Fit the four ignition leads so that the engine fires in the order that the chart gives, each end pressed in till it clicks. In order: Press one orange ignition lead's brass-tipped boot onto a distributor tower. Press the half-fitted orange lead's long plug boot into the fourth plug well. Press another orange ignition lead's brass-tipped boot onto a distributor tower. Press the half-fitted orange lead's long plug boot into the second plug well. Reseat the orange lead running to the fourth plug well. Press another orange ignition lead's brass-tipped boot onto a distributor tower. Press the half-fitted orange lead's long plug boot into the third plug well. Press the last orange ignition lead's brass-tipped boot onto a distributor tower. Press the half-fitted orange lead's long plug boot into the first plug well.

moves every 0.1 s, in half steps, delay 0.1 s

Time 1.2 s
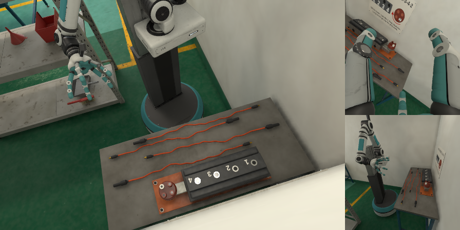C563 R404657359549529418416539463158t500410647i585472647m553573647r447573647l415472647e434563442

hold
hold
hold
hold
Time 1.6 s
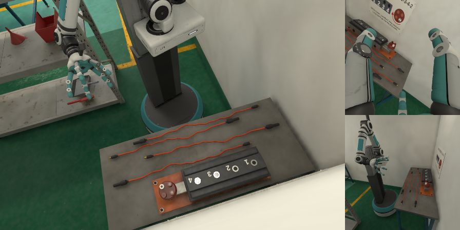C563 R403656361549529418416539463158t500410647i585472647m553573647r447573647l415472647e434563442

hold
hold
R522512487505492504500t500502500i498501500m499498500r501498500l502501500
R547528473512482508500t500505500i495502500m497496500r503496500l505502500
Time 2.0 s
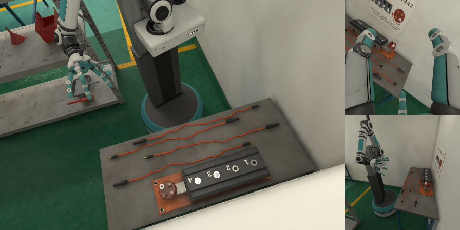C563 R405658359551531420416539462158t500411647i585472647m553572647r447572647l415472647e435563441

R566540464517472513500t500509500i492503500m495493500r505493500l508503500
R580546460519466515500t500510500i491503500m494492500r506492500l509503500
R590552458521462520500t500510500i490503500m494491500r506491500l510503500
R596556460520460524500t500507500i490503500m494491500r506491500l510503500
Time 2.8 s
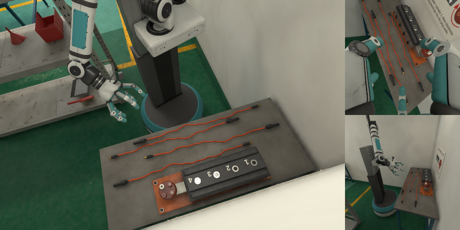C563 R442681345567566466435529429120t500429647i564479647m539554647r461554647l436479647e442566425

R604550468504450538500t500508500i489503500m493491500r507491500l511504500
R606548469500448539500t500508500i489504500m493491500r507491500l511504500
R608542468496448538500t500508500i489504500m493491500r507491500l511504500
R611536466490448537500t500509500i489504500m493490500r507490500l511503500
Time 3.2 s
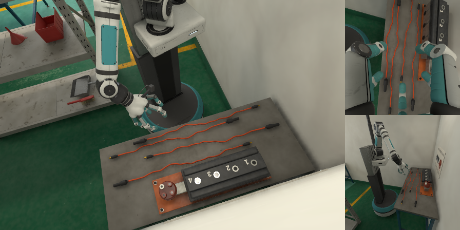C563 R468694338549587494466513407094t500439647i550484647m530542647r470542647l450484647e456569412

R612530469487450534500t500509500i489504500m493490500r507490500l511503500
R612522471483452531500t500509500i489504500m493490500r507490500l511504500
R615518474480454528500t500510500i488504500m493490500r507490500l512504500
R617512476477454523500t500511500i488504500m493490500r507490500l512504500
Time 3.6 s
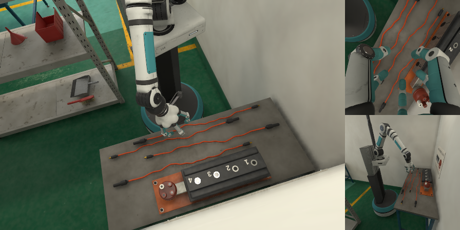C563 R490700331530595498497499400071t500449647i539488647m523532647r477532647l461487647e468570407

R617508480476456518500t500511499i489503499m496495499r504495499l511503499
R618504487477460515500t500511499i494502499m496495499r504495499l506502499
R619500491478462513500t500511500i496501500l504501500
R618498495476462510500t500511500l502501500
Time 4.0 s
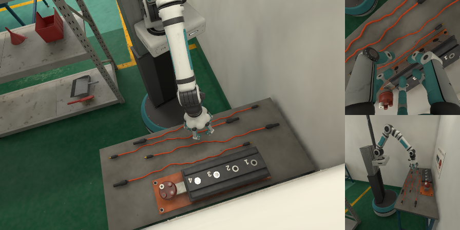C563 R520702327517598488535482408047t500464646i528491646m517524646r483524646l472491646e485573407

R617498503477462508500t500506498i488504496m493491496r507491496l512504496
R616496509478464504500t500501500i499500500m500500501r500500501l501500500
R612494516481468503500t500502500m501501501r499501501
R603492518483470502500t500507498i494502497m496494497r504494497l506502497
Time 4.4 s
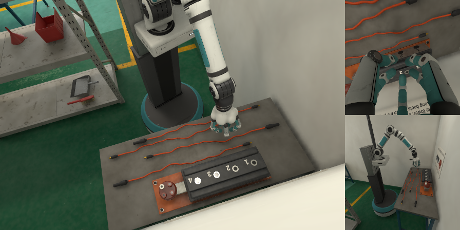C563 R543702327517596478557472423037t500470646i522493645m514520645r486520645l477493645e494574408

R583492516485474500500t500517492i480507488m487482488r513482488l520507488
R558494514490482499500t500500501i503499501m502502501r498502501l497499501
R528496510494492498500m506508504r494508504
hold
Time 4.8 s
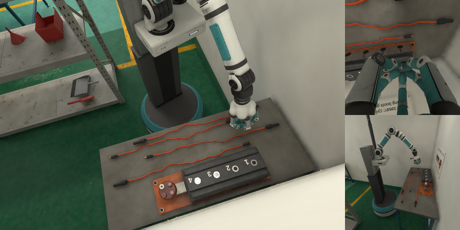C563 R560701331520594472570466437021t500478644i516495642m510514642r490514642l484495642e502575411

hold
hold
R498498499
hold
R498502501
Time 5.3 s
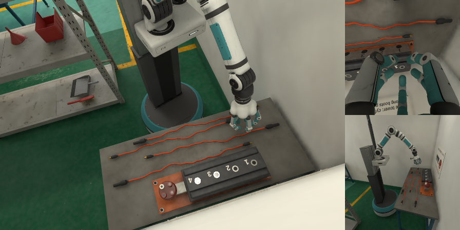C563 R560701331520594471569465437040t500472647i527491647m516523646r484523646l473491647e502575411

R498512501e500516500
R498530501e500534500
R498542501e501544498
R498550501e504546495
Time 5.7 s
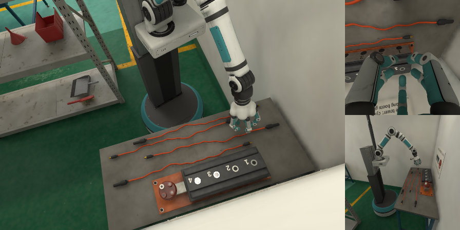C563 R560705331520594471569465437040t500472647i527491647m516523646r484523646l473491647e502579411

R496544501e503544497
R496538499e501542498
R498536499e501542498
R498538501e501542498
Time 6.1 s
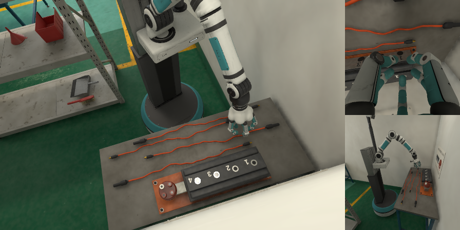C563 R560715331520594471569465437040t500472647i527491647m516523646r484523646l473491647e503589411

R498532501e499538502
R498520501e496530505
hold
hold
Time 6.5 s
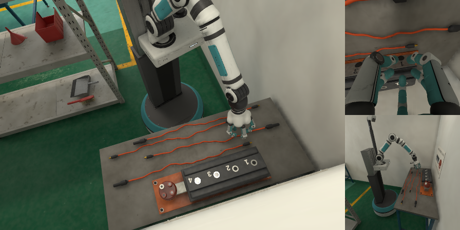C563 R560723331520594471569465437040t500472647i527491647m516523646r484523646l473491647e502597412

hold
hold
hold
R499516496504506501500
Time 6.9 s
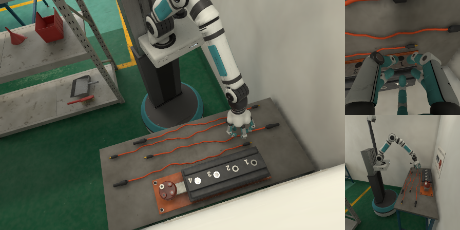C563 R560722331520594471569465437040t500472647i527491647m516523646r484523646l473491647e502597412

R502534492508514500500
R505548491512526501500
R505552489514536502500
R507554489514540502500
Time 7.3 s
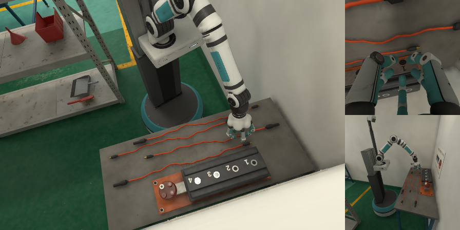C563 R561731329515596476559471425040t500472647i527491647m516523646r484523646l473491647e507605405

R508556488514542502500
R506562487512540501500
R504564487510534503500
R503552490506520502500
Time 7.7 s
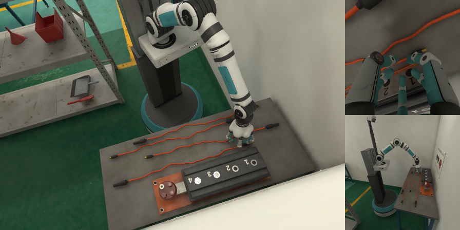C563 R563745326507598482533481408040t500472647i527491647m516523646r484523646l473491647e514617398

R502534494
R499520498498500499500
R498516499500500500500t500501500i499500500m499499500r501499500l501501500
R498512499508500502500t500504498i495501498m498497498r502497498l504502498
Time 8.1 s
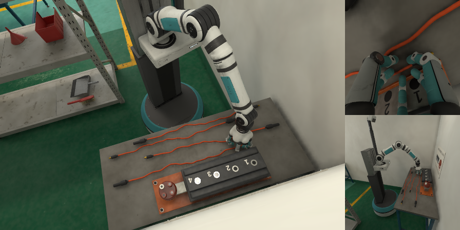C563 R564752325505598483528482406040t500472647i527491647m516523646r484523646l473491647e515621396

R498510499513500504500t500507497i489504495m494491496r506491496l511504495
R496510499515500504500t500515493i478507488m487482489r513482489l522507488
R496508501515500504500t500515492i478507487m486481487r514481487l522507487
R497504503513498504500t500518489i475508483m484479482r516479482l525508483
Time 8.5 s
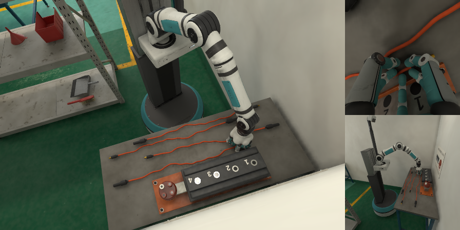C563 R564754325502600492528491404022t500481643i516495642m512515643r489515643l483495642e516626394

R497500503512498503500t500513492i478509484m485481483r513482484l522508484
R498500501t500487508i512498507m507510507r492510507l488497507
Rt500489509l488497506
Rt500491508
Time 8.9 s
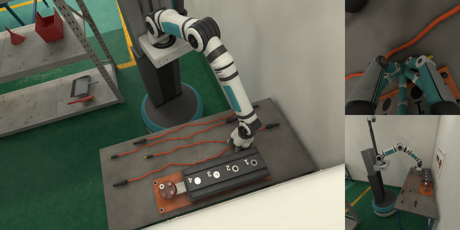C563 R563755325500600500529500404011t500486642i512494641m507511641r493511641l487495642e516630392

Rt500499503m506507504
Rt500502499i495503498m497495498r504495498l506502498
Rt500513492i477508487m486480487r514481487l523508487
Rt500523484i465512474m478470474r522470474l536512474
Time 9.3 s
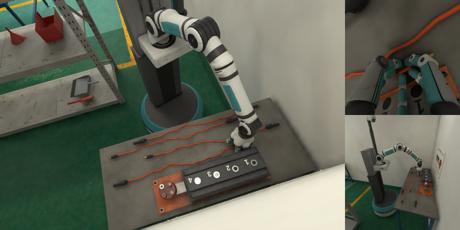C563 R563754325500600500529500404024t500483645i520493645m513518645r487518646l478493645e516630392

Rt500522484i466512472m479471472r521472472l534511472
Rt500515488r519475474
Ri471513474m480475474l533512473
hold
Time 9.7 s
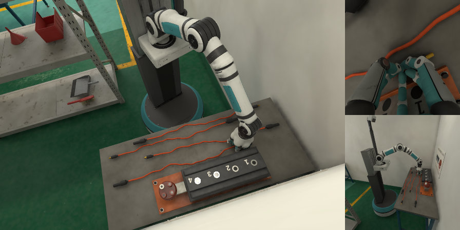C563 R563755325500600500529500404006t500493640i511493642m509510642r492511642l485494643e516630392

hold
R497490503
R496476505
R496462507t500515489
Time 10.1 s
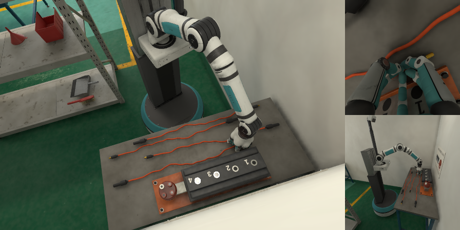C563 R563754326500600500529500404006t500493639i511492642m509510642r493511642l485495643e516629392

R496454507
R496468505m480475474
Rr518474474
hold
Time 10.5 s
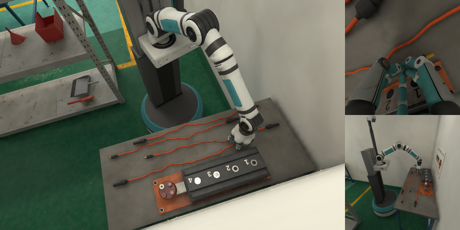C563 R563746327500600500529500404006t500493640i511492642m509510642r493511642l485495644e515624394

hold
hold
hold
R495496503
hold
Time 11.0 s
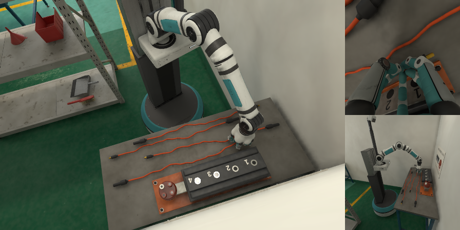C563 R563747327500600500529500404006t500493640i511492642m509510642r493511642l485495644e515624394

R496496501
hold
hold
R496466505492504498500
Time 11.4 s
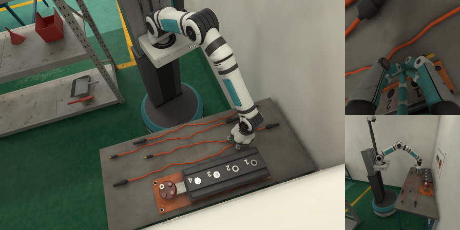C563 R563746327500600500529500404006t500493640i511492642m509510642r493511643l485495644e514623394

R495430509483508493500
R495400511475510491500
R494386513472512490500
R500374515472514488500
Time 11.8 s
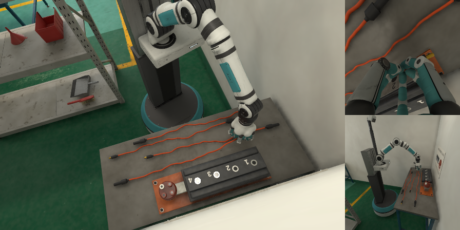C563 R562730328505599485523485404006t500493640i511492642m509510642r493511643l485495644e511610402

R504368516474514489500
R512368516476514489500
R518368517480514488500
R526370518482514489500
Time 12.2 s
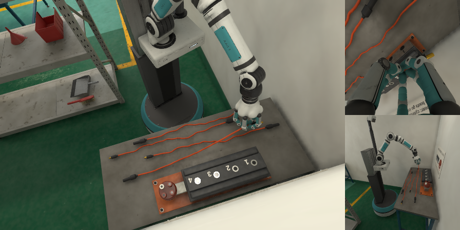C563 R565701331511593465510464407006t500493640i511492642m509510642r493511643l485495644e502592418

R531370517484512489500
R536372520486512490500
R539374523487514488500
R540376528487514488500
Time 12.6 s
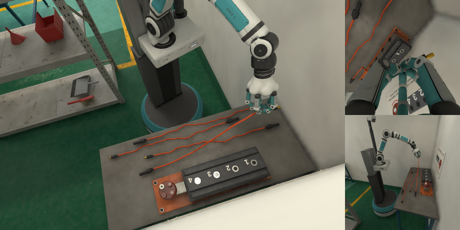C563 R572672335515587453497453412006t500493640i511492642m510510643r493511643l485495644e495584431

R540376530489516487500
R539376533490518485500
R537376537490518483500
R533376538489522478500
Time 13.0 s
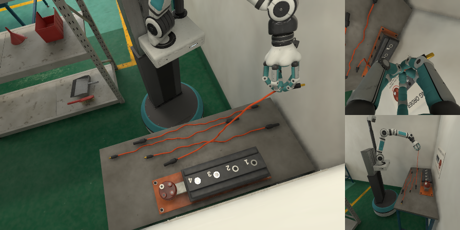C563 R582645342517581444480447418006t500493639i511492642m510510643r493511643l485495644e492581439

R527376538490528475500
R515374535493532471500
R502370530495534465500
R481370518498536462500
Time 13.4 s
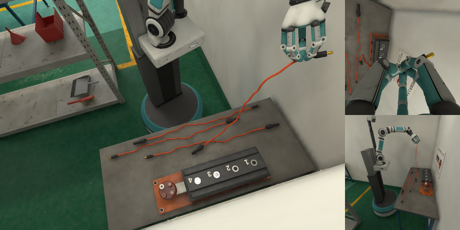C563 R588613351520572434448451430006t500493639i511492642m510510643r493511643l486495644e489579446

R462372504500538461500
R445388489503540457500
R431408481508542455500l532511472
R415440479510544455500
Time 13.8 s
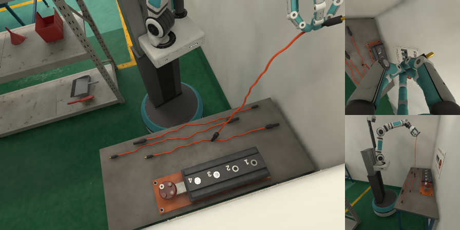C563 R579590349522568430420472447006t500493640i511492642m510510643r494511642l486495644e485578448

R405474476510544455500
R401516475513544454500
R400548471513544454500
R411564463512542456500
